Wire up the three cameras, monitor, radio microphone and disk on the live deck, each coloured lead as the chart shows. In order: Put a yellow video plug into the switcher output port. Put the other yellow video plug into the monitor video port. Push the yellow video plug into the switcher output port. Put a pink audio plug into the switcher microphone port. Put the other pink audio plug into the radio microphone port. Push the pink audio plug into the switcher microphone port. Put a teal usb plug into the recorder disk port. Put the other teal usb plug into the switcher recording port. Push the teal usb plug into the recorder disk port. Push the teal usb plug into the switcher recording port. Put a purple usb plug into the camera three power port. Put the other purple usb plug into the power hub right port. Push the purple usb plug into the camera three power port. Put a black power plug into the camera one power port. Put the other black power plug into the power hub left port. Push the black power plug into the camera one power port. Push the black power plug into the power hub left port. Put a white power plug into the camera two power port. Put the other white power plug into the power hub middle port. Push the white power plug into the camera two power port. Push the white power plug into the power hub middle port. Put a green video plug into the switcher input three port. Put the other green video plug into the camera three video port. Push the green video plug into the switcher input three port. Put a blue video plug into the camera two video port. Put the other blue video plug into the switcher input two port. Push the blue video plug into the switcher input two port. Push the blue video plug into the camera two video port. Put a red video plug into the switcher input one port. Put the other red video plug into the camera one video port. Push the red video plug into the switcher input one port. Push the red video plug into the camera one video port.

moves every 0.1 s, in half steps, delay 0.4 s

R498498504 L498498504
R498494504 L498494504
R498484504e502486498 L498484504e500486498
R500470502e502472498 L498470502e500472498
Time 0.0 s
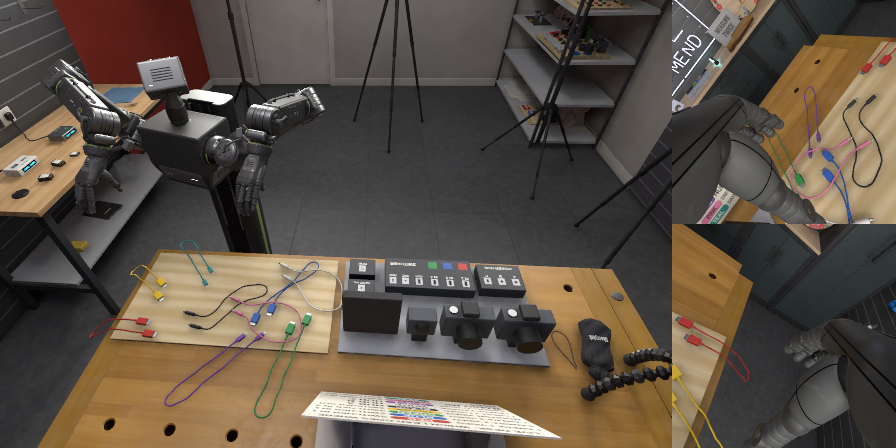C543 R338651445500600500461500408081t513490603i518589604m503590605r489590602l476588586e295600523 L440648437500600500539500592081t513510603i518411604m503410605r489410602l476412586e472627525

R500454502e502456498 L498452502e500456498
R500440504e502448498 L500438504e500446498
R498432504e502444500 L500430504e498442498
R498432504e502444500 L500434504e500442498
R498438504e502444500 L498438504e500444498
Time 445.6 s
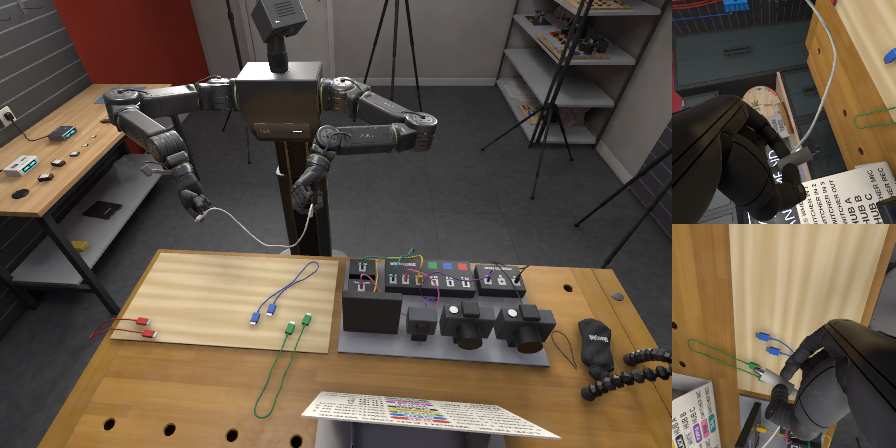C543 R409654428568527432476596514000t515530591i515549592m505538552r491536547l482535543e338616512 L478653427528559425592506539003t516474590i516455592m506462552r491464547l482465543e556636497

Rt501506497 B515540540
B518549550
B521556557
B523561562
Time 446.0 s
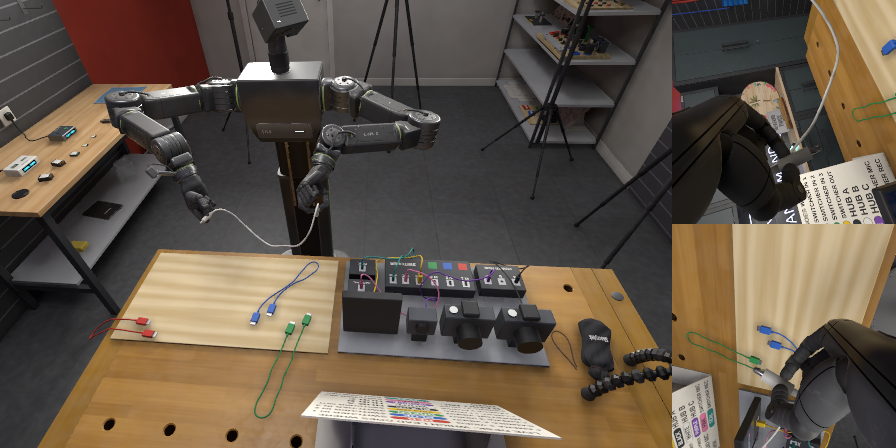C543 R416654426571526434477596513000t515530591i515549592m505538552r491536547l482535543e342616508 L485653427531559425591506542003t516474590i516455592m506462552r491464547l482465543e561636498

B523565565
B523566566
B523565565
B522561562
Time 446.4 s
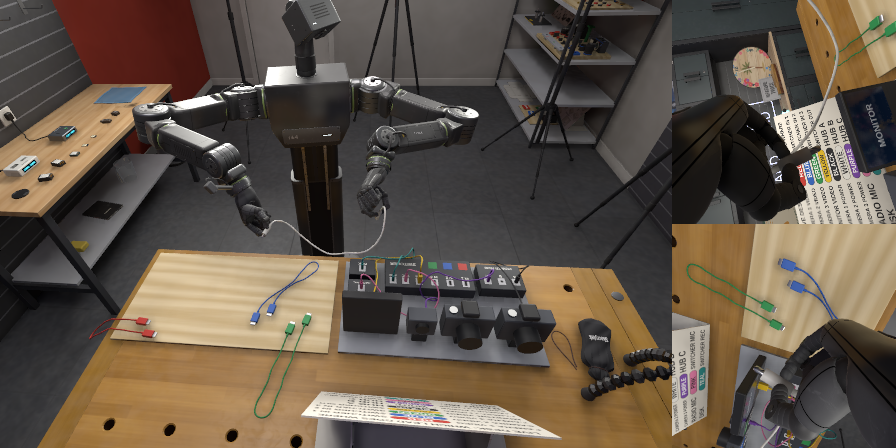C543 R460654412579527445474596510000t515530591i515549592m505538552r491536547l482535543e370616485 L528654424541559431583506555003t516474590i516455592m506462552r491464547l482465543e588636505

B521556556
B518549549
B515540540
B511529530
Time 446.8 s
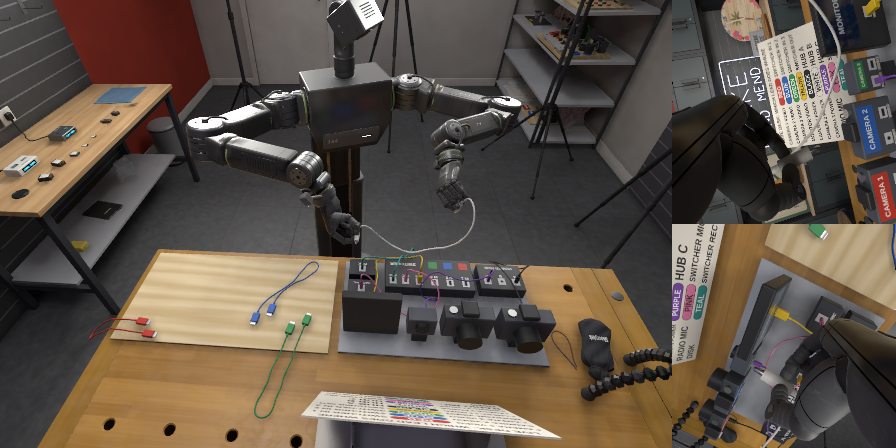C543 R516654406588527461473596505000t515530591i515549592m505538552r491536547l482535543e413616462 L580653430553559440572506569003t516474590i516455592m506462552r491464547l482465543e624636520

B507517518
L490496500500500498500
hold
hold
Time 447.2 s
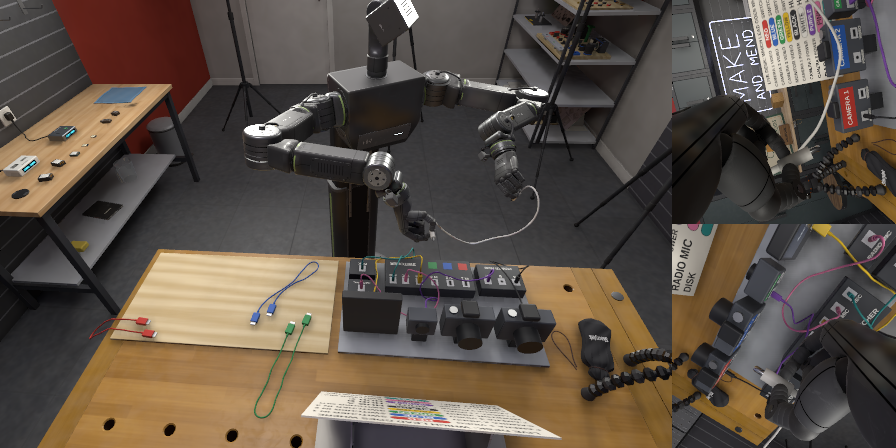C543 R556654408592527473472596501000t515530591i515549592m505538552r491536547l482535543e449616449 L617654441560560447562507578003t516474590i516455592m506462552r491464547l482465543e650636537

hold
hold
hold
hold
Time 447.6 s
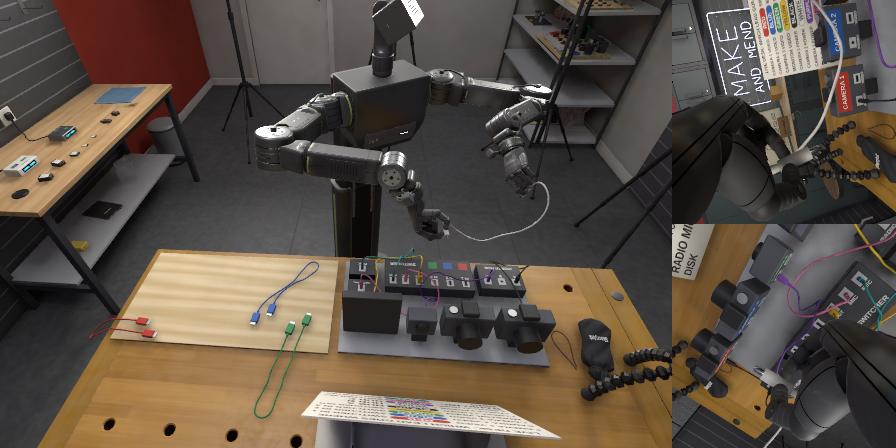C543 R560654409593526474473596501000t515530591i515549592m505538552r491536547l482535543e457616447 L621653442562559448561506579003t516474590i516455592m506462552r491464547l482465543e655636541

hold
Lt500494498i501506496
hold
hold
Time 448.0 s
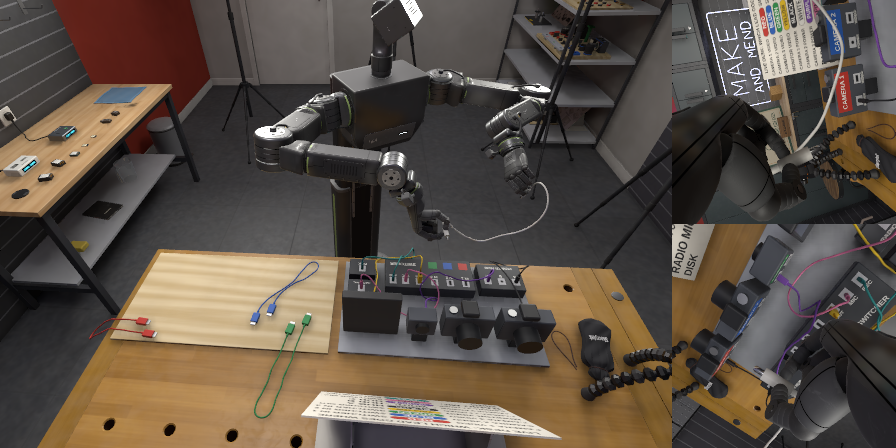C543 R562654409593527475472596501000t515530591i515549592m505538552r491536547l482535543e458616446 L622653442562559448561506579003t516474590i516455592m506462552r491464547l482465543e655636541

hold
hold
R510514498500500504500 L502504500498498498500
R522532492498502508500 L504510498
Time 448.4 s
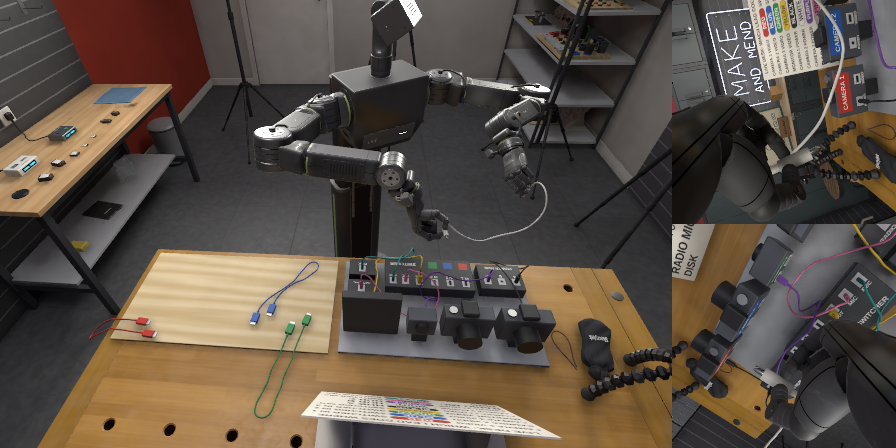C543 R561654409593527474473596501000t515530591i515549592m505538552r491536547l482535543e458616447 L621653442562559448561506579003t515474591i516456592m506462552r491464547l482465543e655636541

R538556484498504514500 L506520496496496496500
R552572478498506518500 L510524494496494496500
R560584476498506520500t500508496i501492495 L514530492496492494500
R564588474498506522500t501509496i502491495 L516532490496492494500
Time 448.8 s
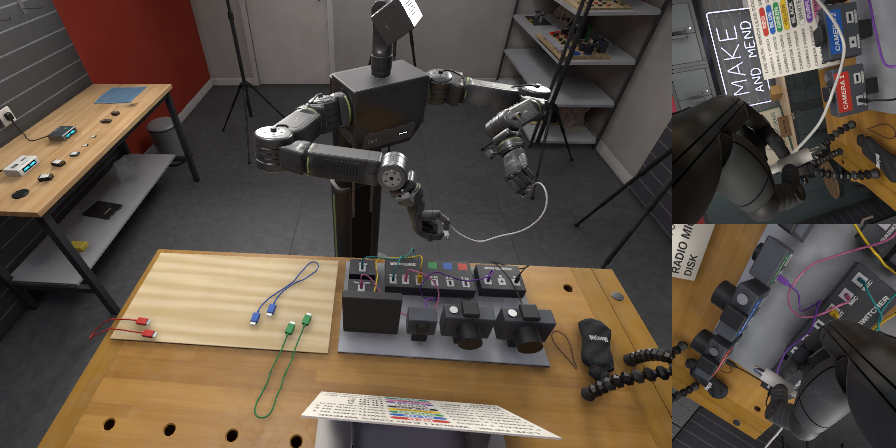C543 R562656409593528474471596500000t515530591i515549592m505538552r491536547l482535543e460617446 L622654442562559448560506580003t515474591i516456592m506462552r491464547l482465543e655636541

R564592474498506522500t501510495i502490494 L516536490494492492500
R564590474496506522500t501511494i502489493 L516540488494490492500
R562594474496506522500t501512494 L516544488492490490500
R558596476496506520500 L518546486492490490500
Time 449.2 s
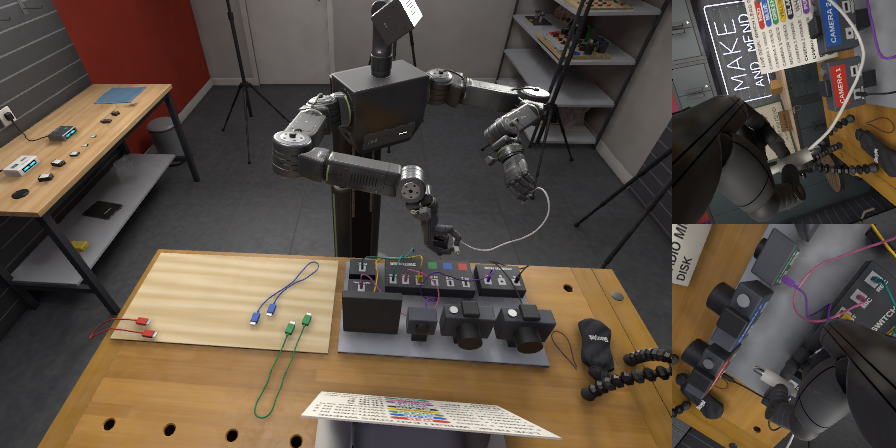C543 R570667405589536472463593501000t515530591i515549592m505538552r491536547l482535543e469618443 L624657441565556449558506581003t515474591i516456592m506462552r491464547l482465543e655638541

R548602480498506516500e602546505 L518546486492490490500
R534606482498506512500e584554509 L518544486492490490500e494522492
R518606486498504508500t503512493 L516542488494490490500e490526488
R506604490 L514538490494490492500
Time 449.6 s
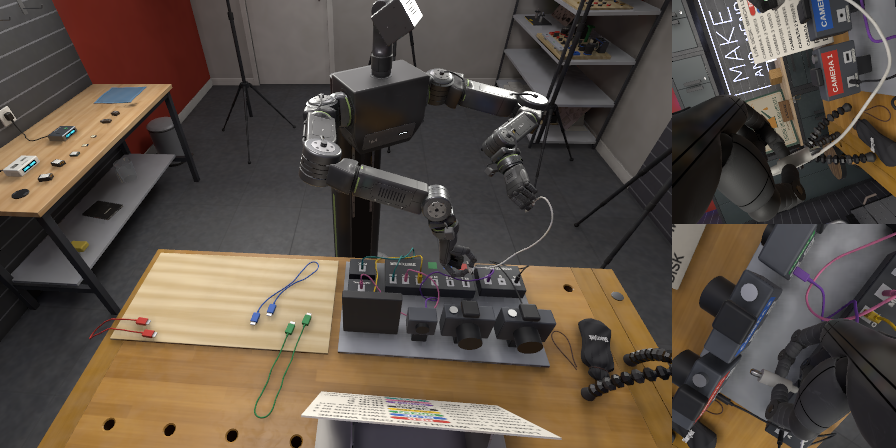C543 R581684400583547469451587500000t514531591i521548591m505538552r491536547l482535543e490625440 L627665438571551451553506584003t515474591i516456592m506462552r491464547l482465543e653643539

R500592494 L512534490494492492500
R496580496t504512492i496489493 L510528490494492494500
R496562498 L508526492496494494500
R496546498 L506520494496494496500
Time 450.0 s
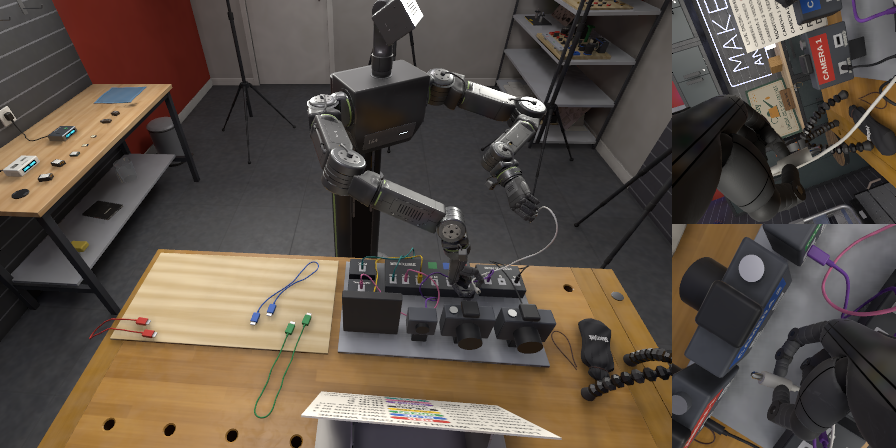C543 R586700397579551467446584501000t513531591i521547591m505538552r491536547l482535543e501633442 L631672436576546454549507587003t515474591i516456592m506462552r491464547l482465543e652648538

R496528500t504508495i498492495 L504514498
Rt503505497i498495497 L500506500498498498500
Rt503506497
Ri501496498
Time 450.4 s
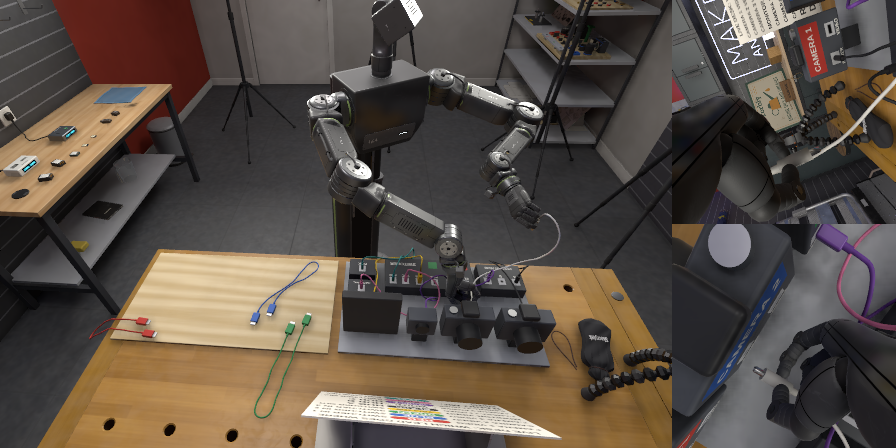C543 R586711396579551467446584501000t514531591i518548592m505538552r491536547l482535543e503639443 L632676435579542455546508588003t515474591i516456592m506462552r491464547l482465543e651650537

Ri501496498
hold
hold
R498498502
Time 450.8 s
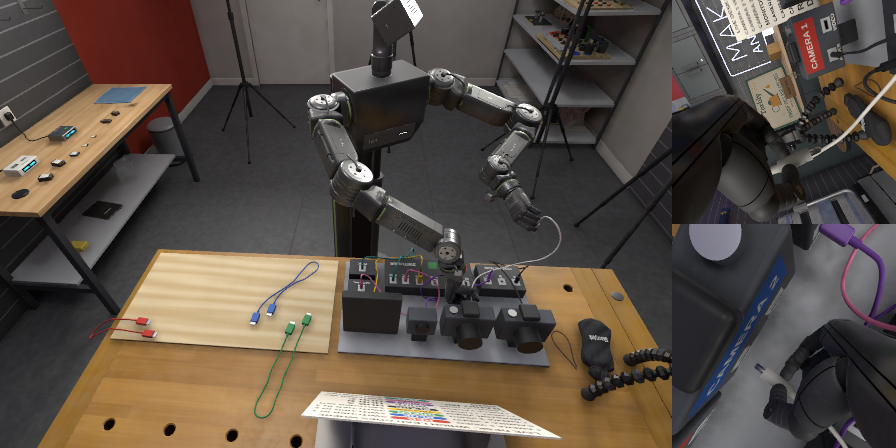C543 R586714396579551467446584501001t516530591i515548591m505538552r491536547l482535543e504641443 L633677434580541456545508589003t515474591i516456592m506462552r491464547l482465543e650652536

hold
R496498500
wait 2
R498498502
hold
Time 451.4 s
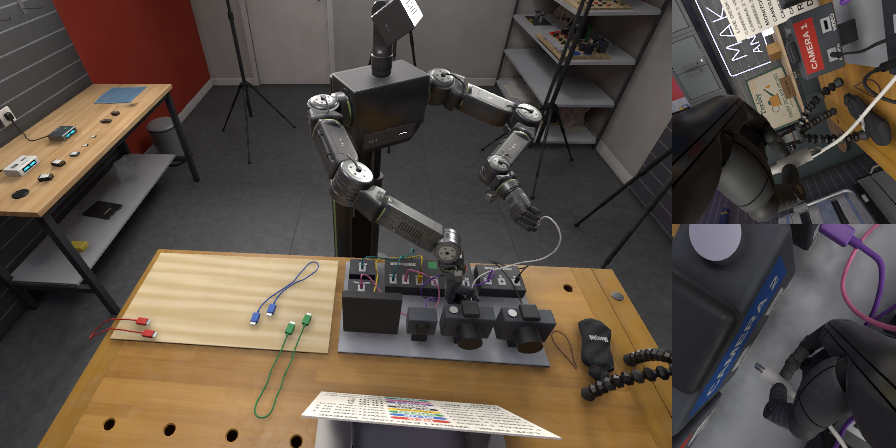C543 R586714396579551466446584501000t516530591i516549592m505538552r491536547l482535543e504641443 L633677434580541456545508589003t515474591i516456592m506462552r491464547l482465543e650652536

hold
R496498500498496500500
R496498496494492500500
R494500490492486500500
R494500488490484500500
R494500490
R496498492
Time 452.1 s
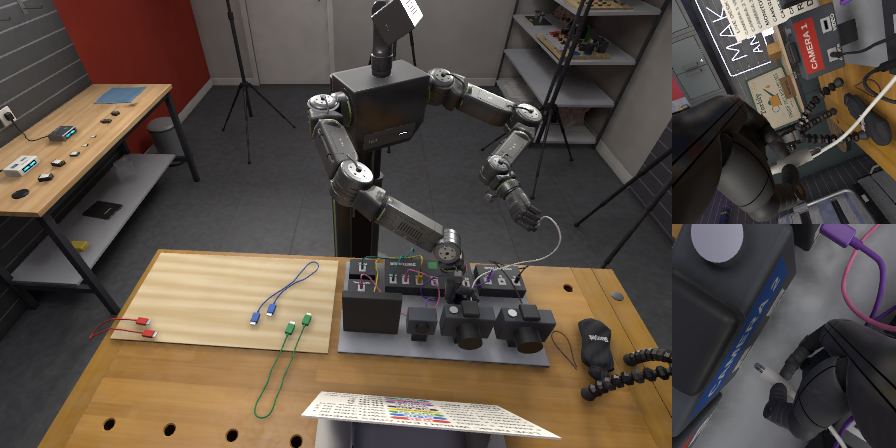C543 R586714396579551467446584501000t516530591i516549592m505538552r491536547l482535543e504641443 L633677434580541456545508589003t515474591i516456592m506462552r491464547l482465543e650652536

R498498494t500506497i501495497
R498498494
R498498492
R496498492
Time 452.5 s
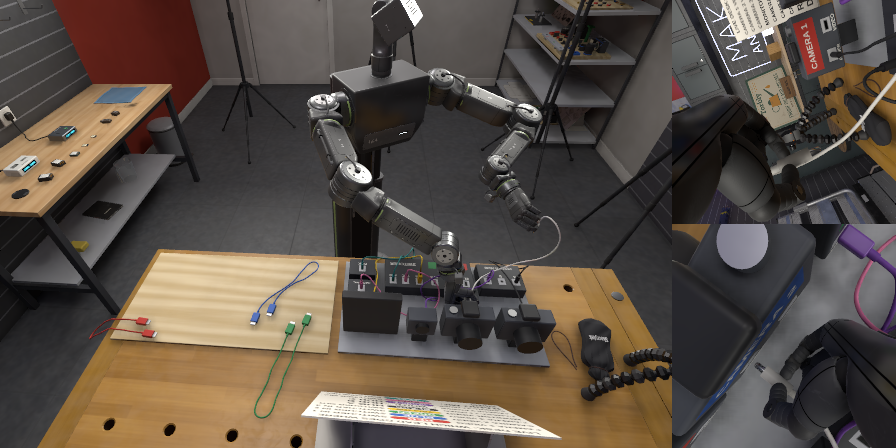C543 R585714394582550471446584492000t516530591i516549592m505538552r491536547l482535543e503642443 L633677434580541456545508589003t515474591i516456592m506462552r491464547l482465543e650652536

hold
Rt501507497i501493497
Rt502508496i501492496
Rt502509495i501491495
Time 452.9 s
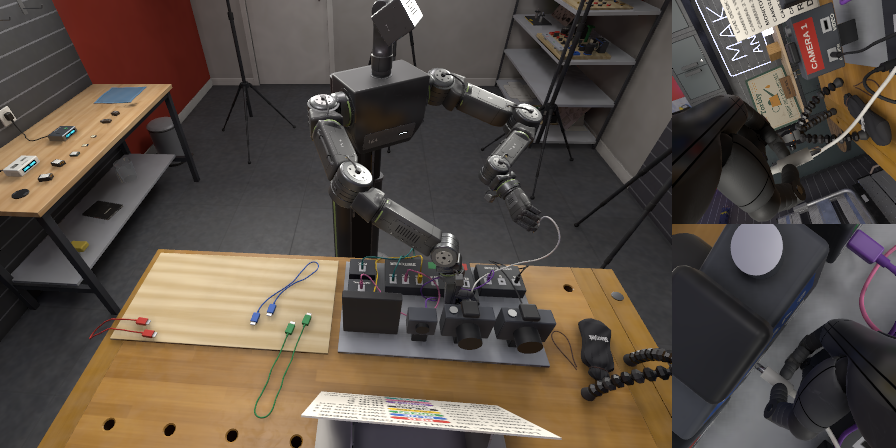C543 R585714393582550471446584492000t515530591i516549592m505538552r491536547l482535543e504643444 L633677434580541456545508589003t515474591i516456592m506462552r491464547l482465543e650652536

Rt502510495i502490495
Rt502511494i502489494
Rt502512494
hold
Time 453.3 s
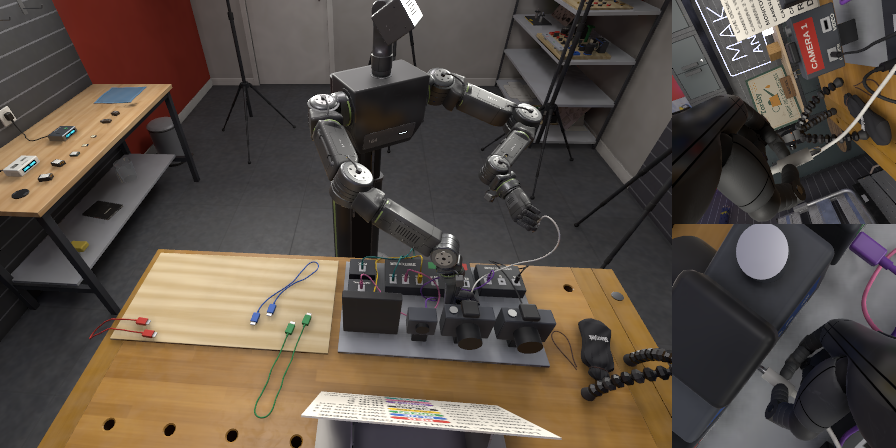C543 R585714392582550471446584492000t515531591i515549592m505538552r491536547l482535543e504643444 L633677435580541456545508589003t515474591i516456592m506462552r491464547l482465543e650652536

R496496498502500500500
R496496496504498500500
R496496494 Lt501494497i501505497
R496496490
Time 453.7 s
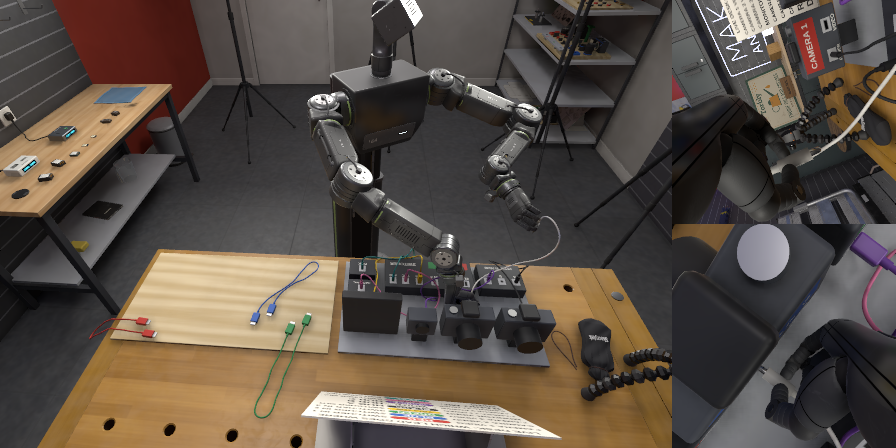C543 R585714392582550471446584492000t515531591i515549592m505538552r491536547l482535543e504643444 L633677435580541456545508589003t515474591i516456592m506462552r491464547l482465543e650652536

R496498488
R496498486
hold
hold
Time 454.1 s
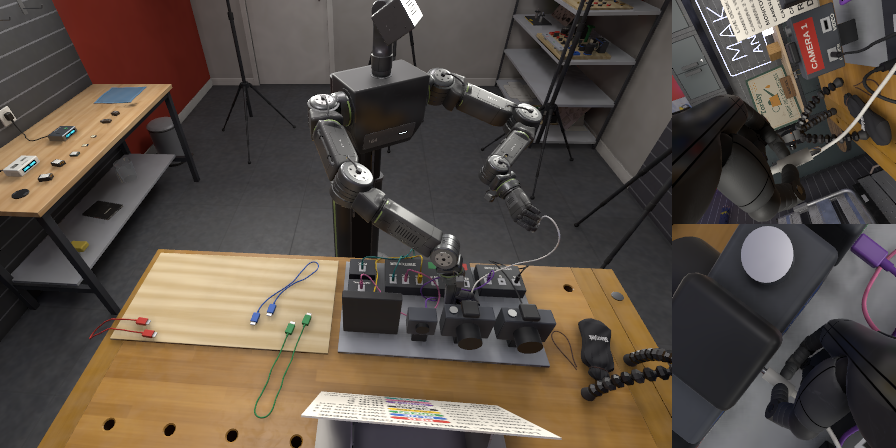C543 R585714392582550472446584493000t515531591i515549592m505538552r491536547l482535543e504643444 L633677435580541456545508589003t515474591i516456592m506462552r491464547l482465543e650652536

hold
R496496496
hold
hold
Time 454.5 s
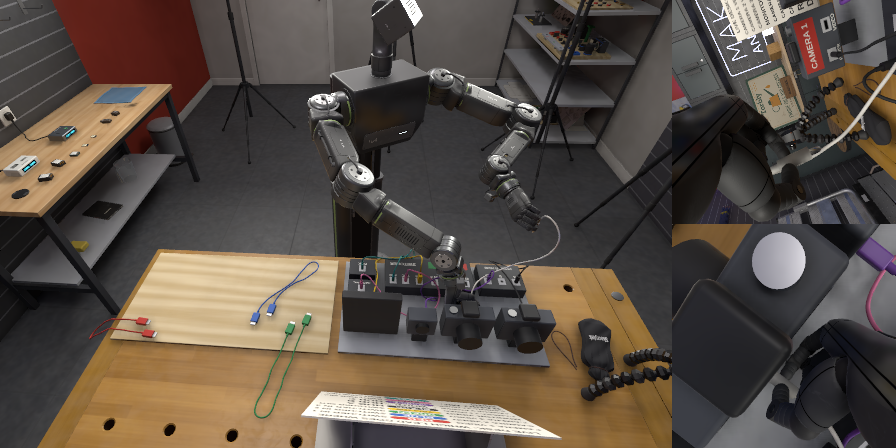C543 R585714391582551473446584493000t514531591i515549592m505538552r491536547l482535543e505644444 L633677435580541456545508589003t515474590i516455592m506462552r491464547l482465543e650652536

R496496498t503510495i502490494
R496496500t501504498i501495498
Rt500499500i500501500
hold
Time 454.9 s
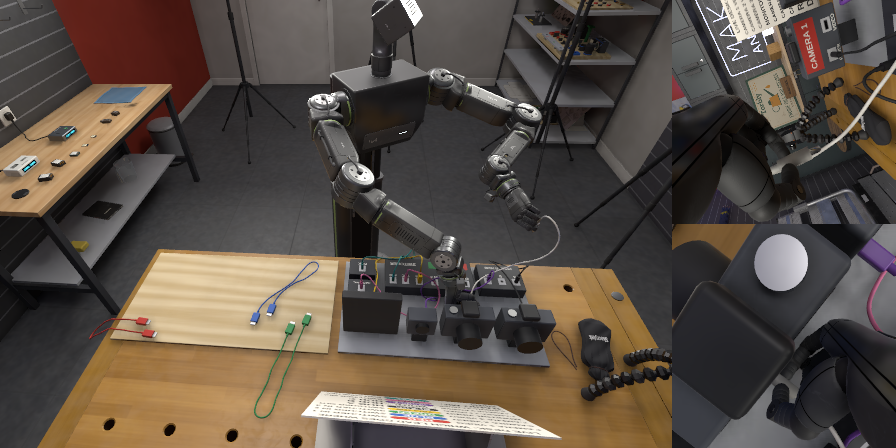C543 R585714391582551473446584493000t514531591i515549592m505538552r491536547l482535543e505644444 L633677435580541456545508589003t515474590i516455592m506462552r491464547l482465543e650652536

Rt500498500i500502500
Rt500497500i500503500 L498498502
Rt500495500i499505500m500500501r500500501
Rt500495500m500499505l500500502
Rm500498506r500498505l500499503
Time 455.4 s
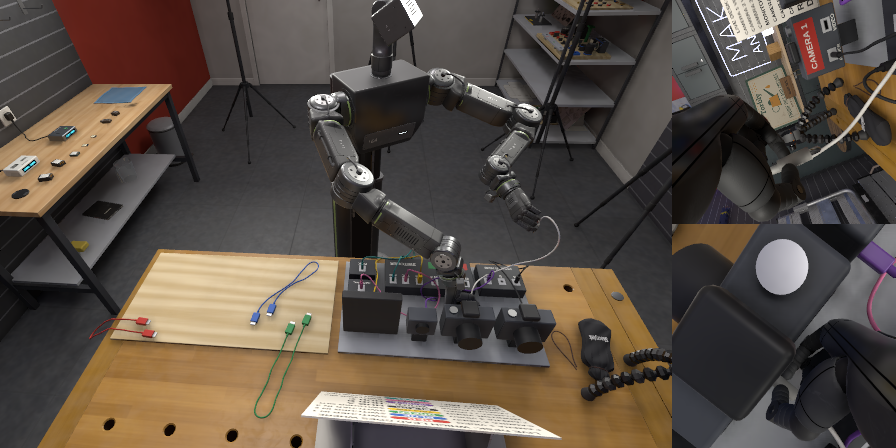C543 R585713390582550472446584493001t514530591i515550592m505538552r491536547l482535543e505644444 L633677434580541456545508589003t515474590i516455592m506462552r491464547l482465543e650652536

Rm500499506r501497505l501497504
R500500508498508498500m500500505r500499505l501498504
R504502516496518498500m500501504r500500504l500500503
R506502528492532496500l500500502
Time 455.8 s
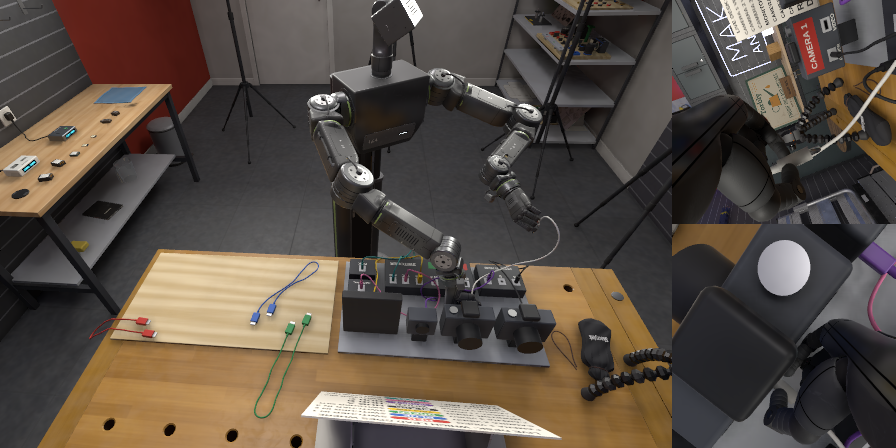C543 R585713390582550472446584493008t514525591i514555592m505537555r491536548l481535544e505644444 L633677434580541456545508589003t515474590i516455592m506462552r491464547l482465543e650652536

R508500538490544496500
R506498536490544494500r500500501l501500501
R504498526492532496500
hold
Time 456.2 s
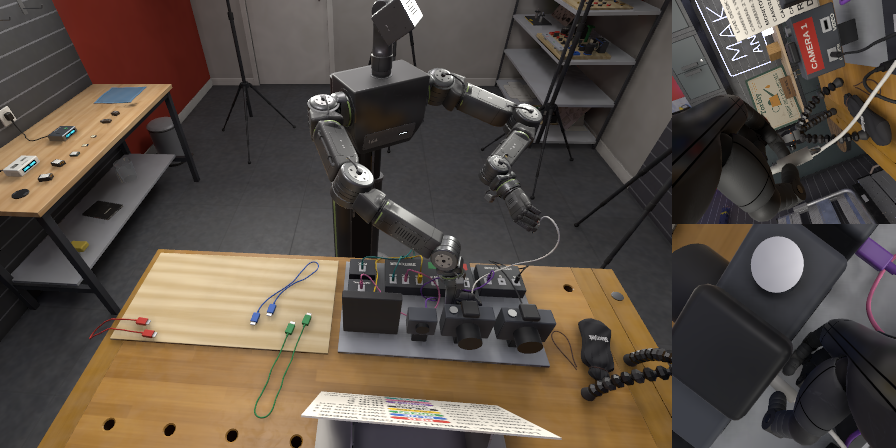C543 R585714391581550468446584495010t514524591i514556592m505536561r492534554l482533549e505643444 L633677434580541456545508589003t515474590i516455592m506462552r491464547l482465543e650652536

hold
hold
hold
R498496504t501502500i501497500
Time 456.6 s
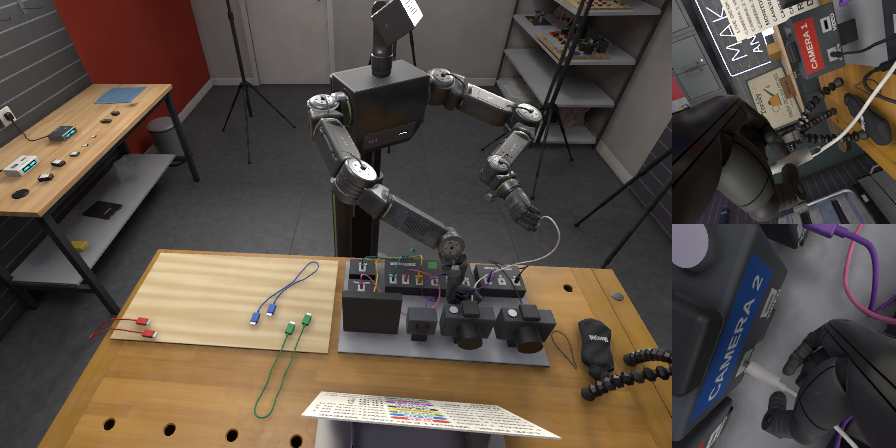C543 R586714395574546450448585501010t514524591i514556592m505537562r492534555l482533550e506640444 L633677434580541456545508589003t515474590i516455592m506462552r491464547l482465543e650652536

R500494504t501505500i501494500
hold
Ri500494500
Ri501494500
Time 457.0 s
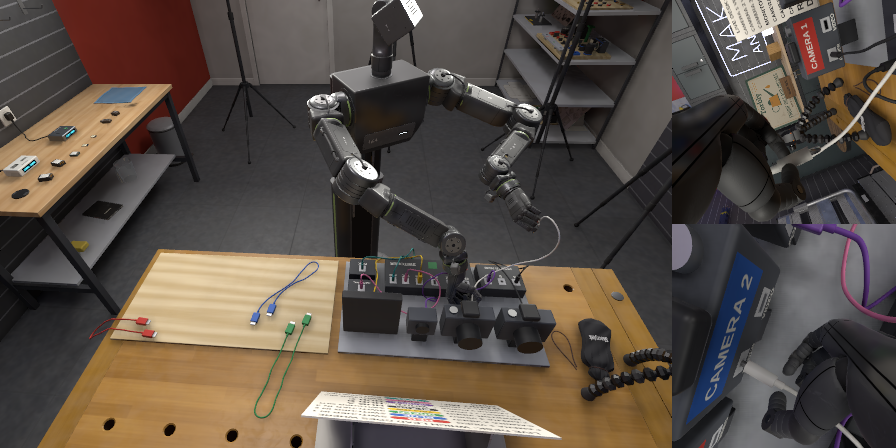C543 R586714395572545448448585502010t514524591i514556592m505537562r492534555l482533550e507640444 L633677434580541456545508589003t515474590i516455592m506462552r491464547l482465543e650652536

Ri501494500
Rt500502500i501494499
Rt500504499i500499499
Rt500502499i500497498
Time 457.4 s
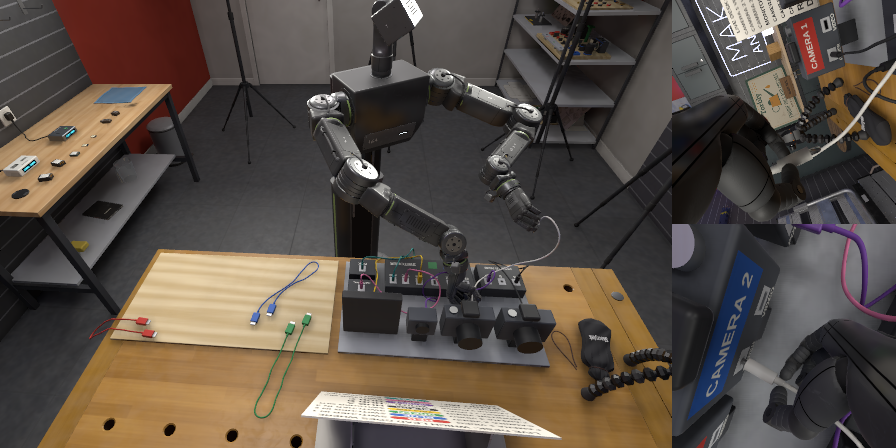C543 R587713396572545448448585502001t515529591i515548592m506537562r492534555l482533550e507640444 L633677434580541456545508589003t515474590i516455592m506462552r491464547l482465543e650652536

Rt500505497i501493496m500500499r500500498l500500499
Rt501508495i502490494m500500497l500500498
Rr500500497
Rt501508496m500500497l501500498
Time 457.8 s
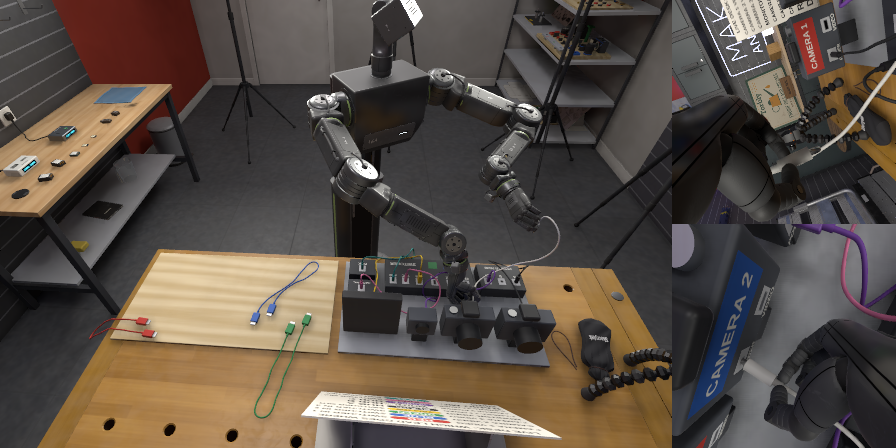C543 R587713396572545448448585502000t515530591i516545592m506537562r492534555l482533550e507640444 L633677434580541456545508589003t515474590i516455592m506462552r491464547l482465543e650652536

Rm500500497r500500498l501500498
Rr500500498
Rm500500497r500500498l500500498
hold
Rm500500498r500500498l500500498
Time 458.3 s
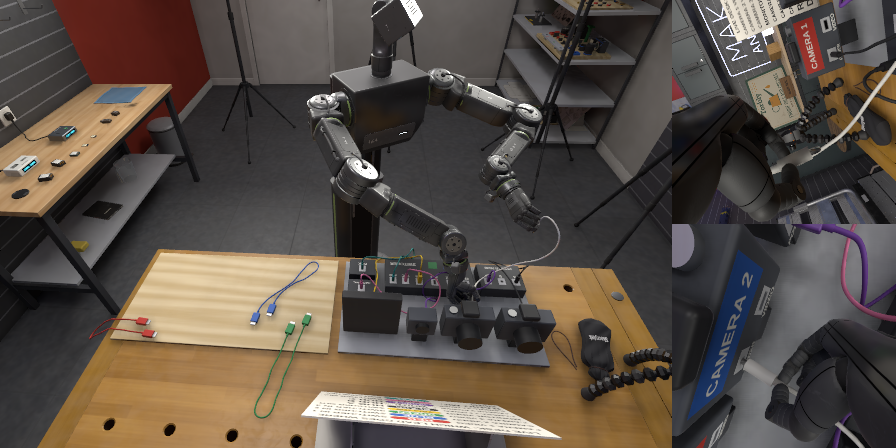C543 R587713396572545448448585502000t515530590i516544592m506537558r492534552l482533547e507640444 L633677434580541456545508589003t515474590i516455592m506462552r491464547l482465543e650652536

Rm500500498r500500498
hold
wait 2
R496500498m500501499r500501499l500501499
R496500494
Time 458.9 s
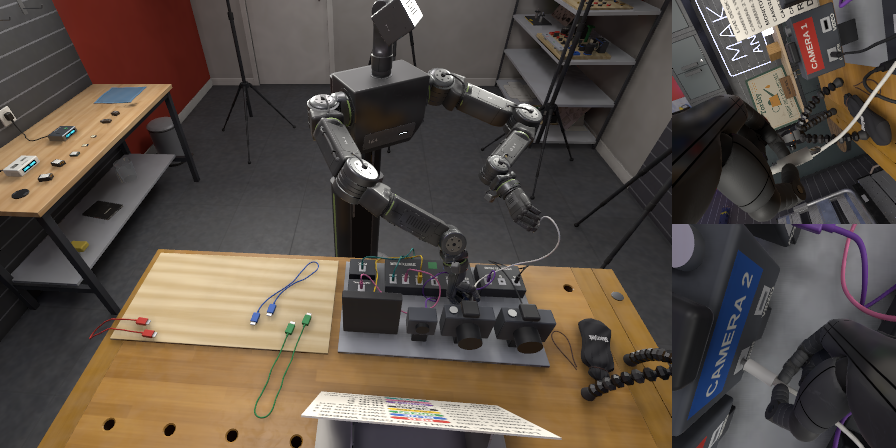C543 R587713396572545448448585502000t515530590i516544592m506537554r492534549l482533544e507640444 L633677434580541456545508589003t515474590i516455592m506462552r491464547l482465543e650652536

R496502490
R496502486
R494502482500500500500
R494502478r499501499l500501500
R492500478
hold
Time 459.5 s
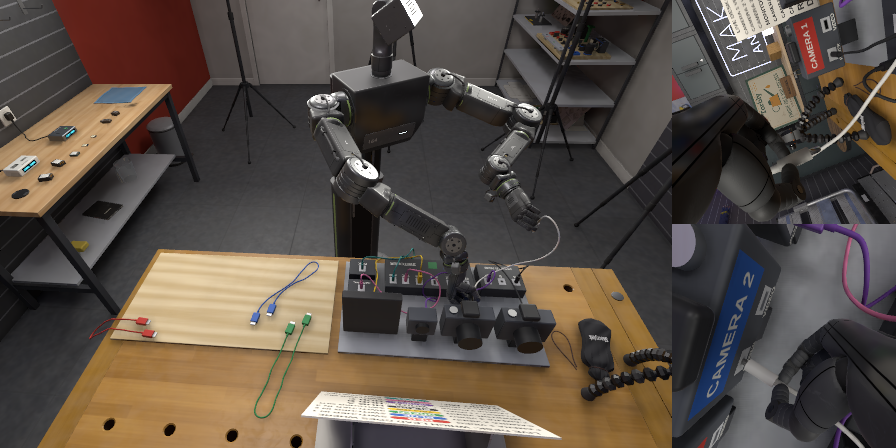C543 R587714395572545448448585502000t515530590i516544592m506538553r492535548l482534543e508641444 L633677435580541456545508589003t515474590i516455592m506462552r491464547l482465543e650652536

hold
hold
R484500484
R480500486
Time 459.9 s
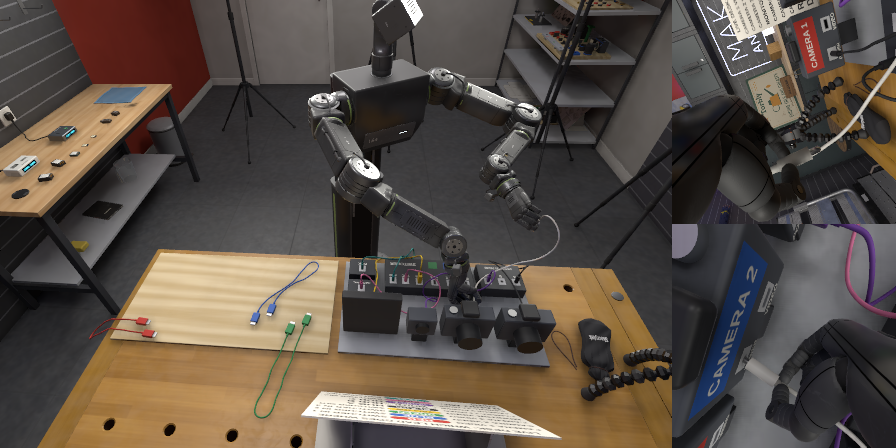C543 R587714395573546448448585502000t514530590i516544591m506538553r491535547l482535543e508642445 L633677435580541456545508589003t515474590i516455592m506462552r491464547l482465543e650652536

R480500482
R484500480
hold
R492498486
hold
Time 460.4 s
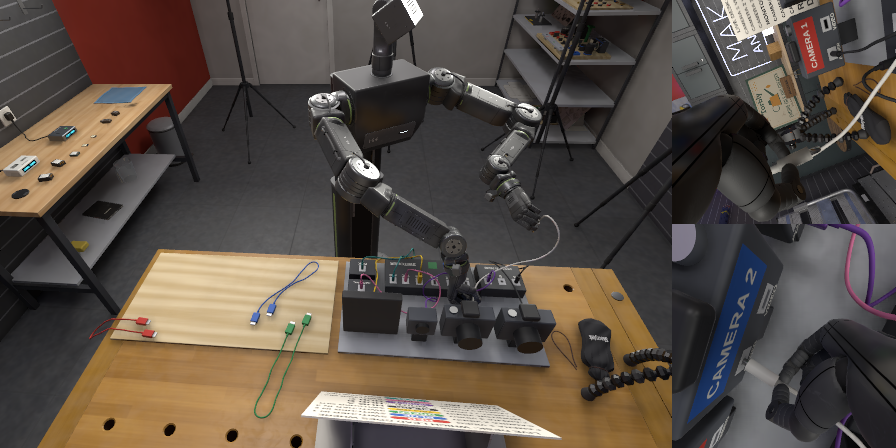C543 R586714395572545448448585502000t514531590i516544591m506538553r491535547l482535543e507641444 L633677435580541456545508589003t515474590i516455592m506462552r491464547l482465543e650652536

hold
hold
R492496496r500501500
R492496504t501505498i501496497m500499502r500500501l500500501
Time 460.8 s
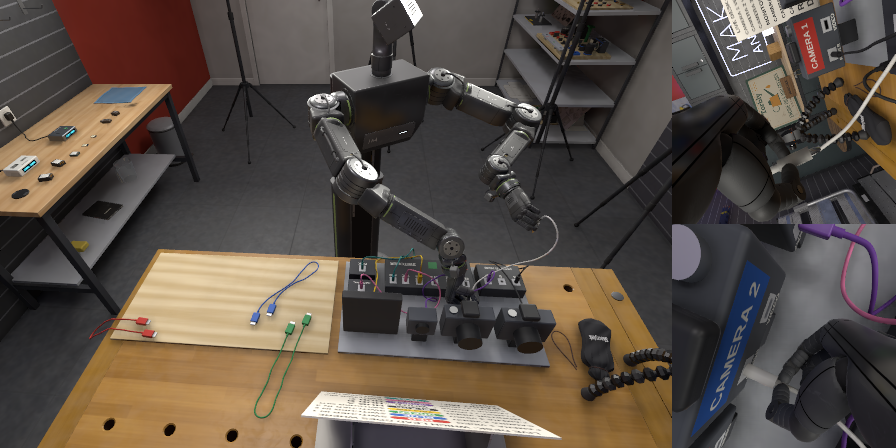C543 R585715394572545448448585502000t514531589i516544591m506538553r491535547l482535543e507642444 L633677435580541456545508589003t515474590i516455592m506462552r491464547l482465543e650652536

Rt500499500i499504500m500498506r500499505l501498503
Rt500495500i499510500m500499506l501498506
R494496504t500494501i498511501m500500505r500499506
Rt501494501i499508501
Rt501497501i500503500m499500504r500499503
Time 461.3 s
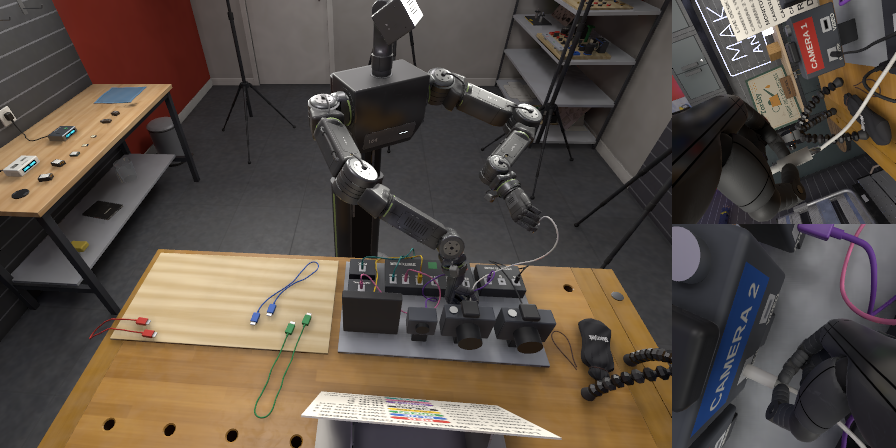C543 R585714394572545448448585502000t514530590i516544591m506537554r491535548l482535544e507641444 L633677434580541456545508589003t515474590i516455592m506462552r491464547l482465543e650652536

Rl500500501
Rt500501500i500499500
hold
R492496508
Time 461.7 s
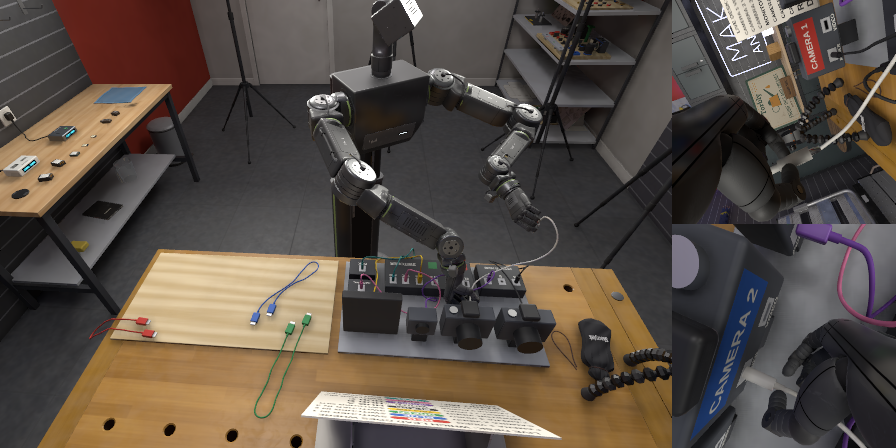C543 R585714394572545448448585502009t515524591i515555592m506536560r491534555l482533549e506640444 L633677434580541456545508589003t515474590i516455592m506462552r491464547l482465543e650652536

R482488520
R470474534e468468488
R460454548e448448486
R460426550e446434486
R470394546
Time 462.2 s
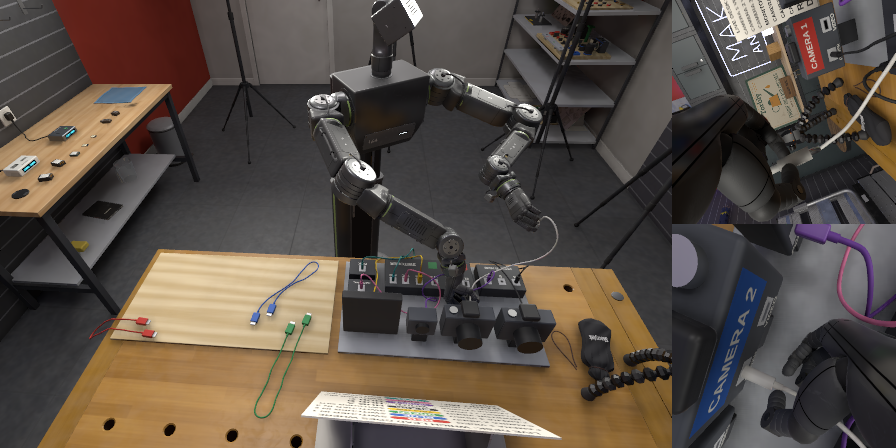C543 R584714395572545448448585502008t515524591i515554592m505536562r491533555l482533550e505640443 L633677434580541456545508589003t515474590i516455592m506462552r491464547l482465543e650652536

R480380534506510498500 L492504496
R482384524516526494500 L482512486500502498500
R478408518526546488500 L466524474500502494500
R472436512534560484500 L452536460500502492500
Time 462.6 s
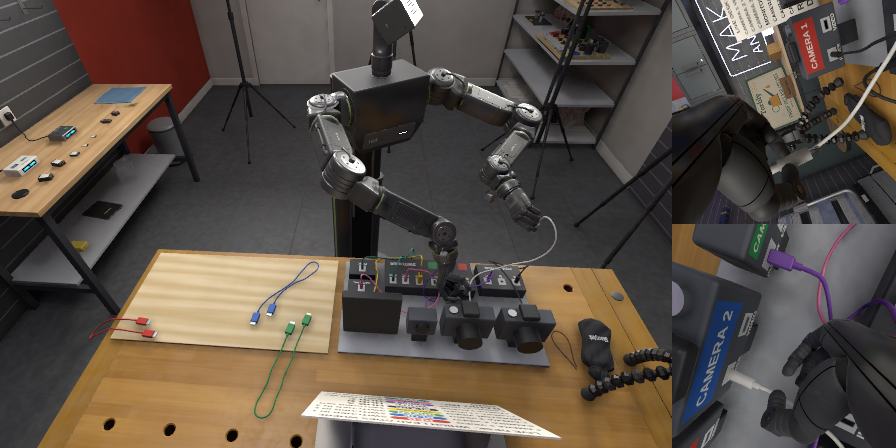C543 R578704402572545448448585502008t515525591i515554592m505536562r491533555l482533550e497630441 L633677434580541456545508589003t515474590i516455592m506462552r491464547l482465543e650651536

R468456510538570480500 L440544452498504490500
R466466506540574480500e486488502 L432548445498504490500
R466470506542574480500 L434556447498504490500t501493498i502507496e446538436
R466470506542574480500 L438564454498504492500t501492497i502508495e446536442
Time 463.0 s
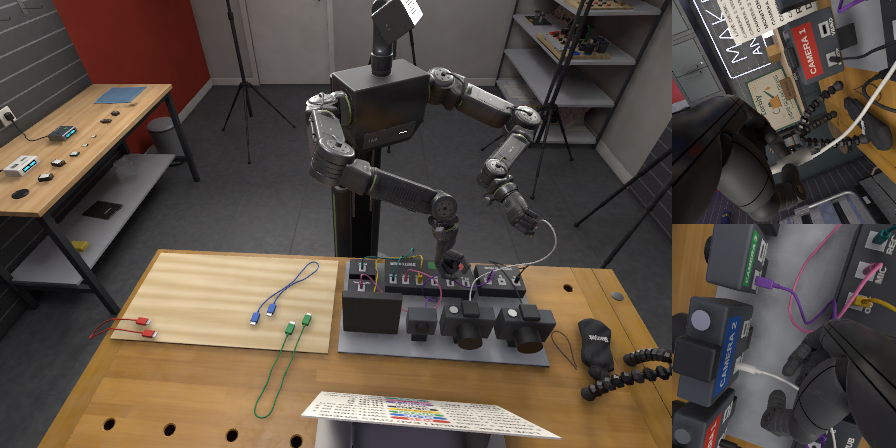C543 R576690405566547441452586516008t515525591i515554592m505536562r491533555l482533550e492623441 L630679432580540455546507589003t515474590i516455592m506462552r491464547l482465543e649653534

R466472506542574480500 L452568464t501491496i501509494
R466472506540574480500 L466570476498502496500t501489495i499510493
R466472504540574480500 L480564488t502488494i500511492
R466472504540574480500 L490552496500502498500
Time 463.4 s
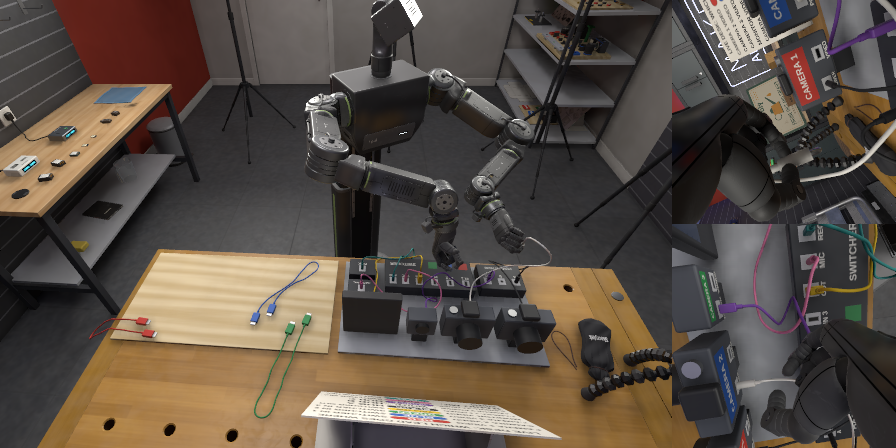C543 R569684405543557430479582553008t515525591i515554592m505536562r491533555l482533550e489620441 L620689422582535454548505588003t515474591i519456592m506462552r491464547l482465543e640660522

R468472502540574480500 L496536500t502490495i501510494
R466472500540574480500 L498520502t502493498i501506497
R466472500540572480500 Lt501495498i500505497
R464474500540572480500
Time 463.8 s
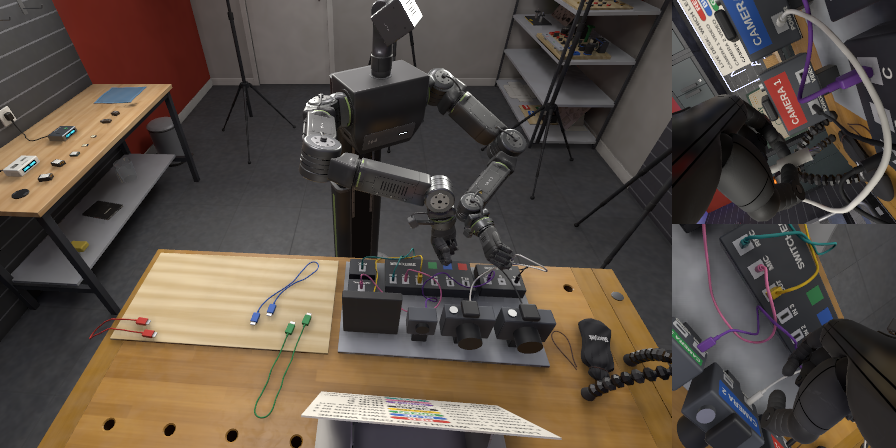C543 R564681405523568430508570571008t515525591i515554592m505536562r491533555l482533550e486620441 L616698419582533453548505587002t515473590i516456591m506462552r491464547l482465543e635665519

R464474500540574480500
R464474500540574480500
R464472500540574480500
R462472500540572480500
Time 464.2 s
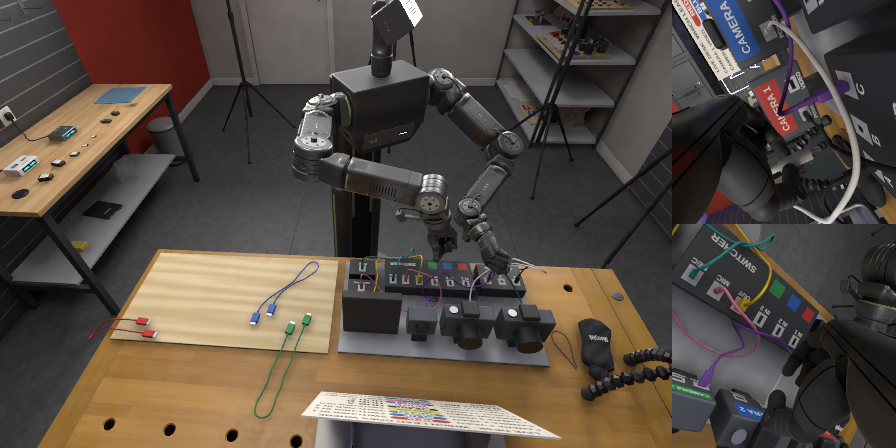C543 R557677405503582443549548573008t515525591i515554592m505536562r491533555l482533550e479620441 L615702418582533452549504587003t516474591i516456592m506462552r491464547l482465543e633667519

R462474500542572480500
R460474500542574480500
R460474498540574480500e452498512
R460474498540572480500
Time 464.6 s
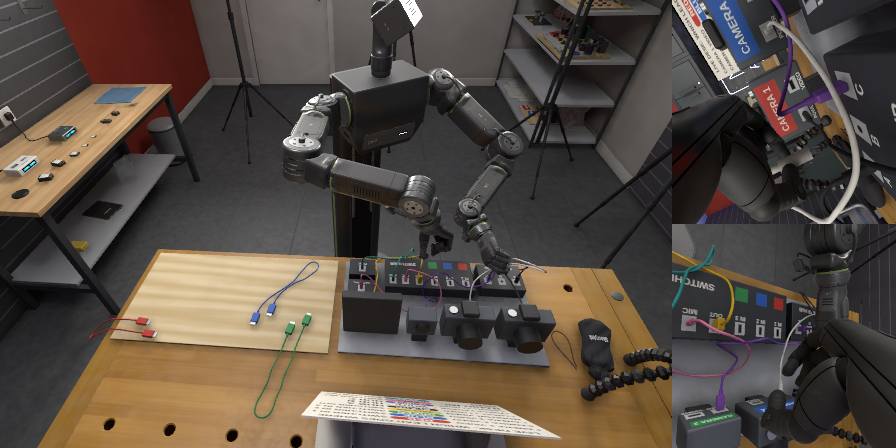C543 R552673405494592461576530558008t515525591i515554592m505536562r491533555l482533550e474621442 L615702418582533452549504587003t516474590i516456592m506462552r491464547l482465543e633667519

R464476500536566482500
R468480500532558484500
R478484502524544488500
R486492502
